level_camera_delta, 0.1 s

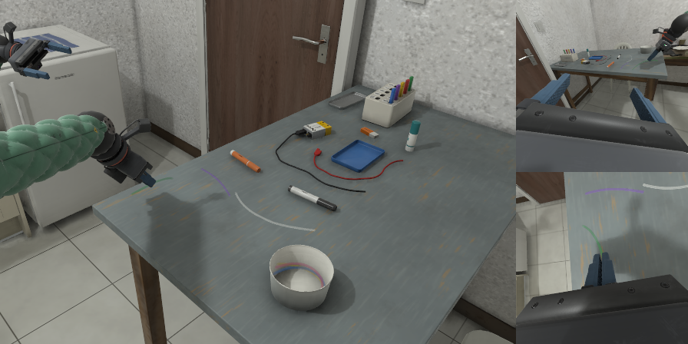R -235 568 824, 35 82 45, 78 1 -62, 3. L -592 441 1250, 96 7 -28, -29 36 -89, 110. Camera 636, 2 54 84, 100 -4 0

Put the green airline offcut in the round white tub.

R537479478500531502497 L501500500500500500500
